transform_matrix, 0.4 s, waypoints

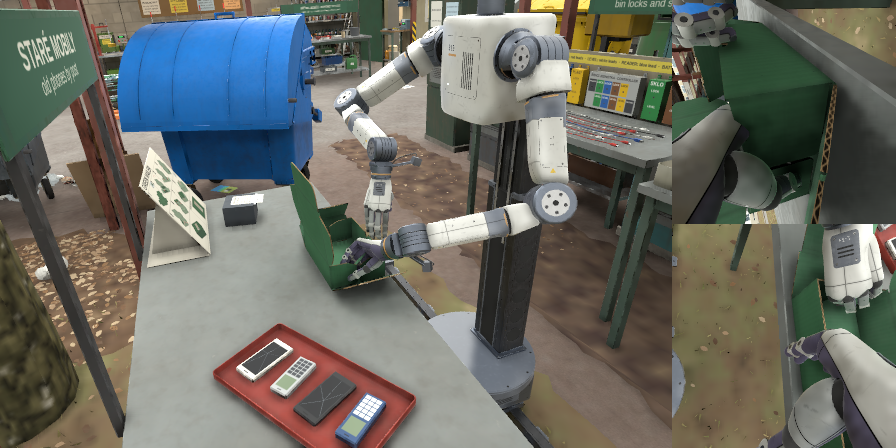R 362 2 889, -19 -26 -95, 55 77 -32, 96, tips 15 -12 123, 21 106 124, 4 106 125, -13 120 117, -27 103 103. L 536 151 834, 76 -10 -64, 13 99 0, 0, tips 16 -36 125, 22 -49 125, 5 -48 125, -12 -48 121, -27 -49 110. Base. Camera 865 1117 1499, -26 -85 -45, -94 32 -6
right matrix: -0.815 0.547 -0.193 0.362 0.580 0.772 -0.260 0.002 0.007 -0.324 -0.946 0.889; gripper: 0.096; thumb: 0.015 -0.012 0.123; index: 0.021 0.106 0.124; middle: 0.004 0.106 0.125; ring: -0.013 0.120 0.117; little: -0.027 0.103 0.103
left matrix: -0.633 0.126 0.764 0.536 0.082 0.992 -0.096 0.151 -0.770 0.001 -0.638 0.834; gripper: 0.000; thumb: 0.016 -0.036 0.125; index: 0.022 -0.049 0.125; middle: 0.005 -0.048 0.125; ring: -0.012 -0.048 0.121; little: -0.027 -0.049 0.110
base: 0.000 0.000 0.000

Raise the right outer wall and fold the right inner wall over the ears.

right matrix: -0.949 0.298 -0.108 0.367 0.316 0.910 -0.269 -0.044 0.018 -0.289 -0.957 0.891; ring: -0.012 0.108 0.121; little: -0.028 0.105 0.102
left matrix: -0.605 0.138 0.784 0.535 0.090 0.990 -0.105 0.151 -0.791 0.007 -0.612 0.828; thumb: 0.018 -0.062 0.114; index: 0.019 -0.033 0.118; middle: 0.005 -0.043 0.122; ring: -0.012 -0.047 0.121
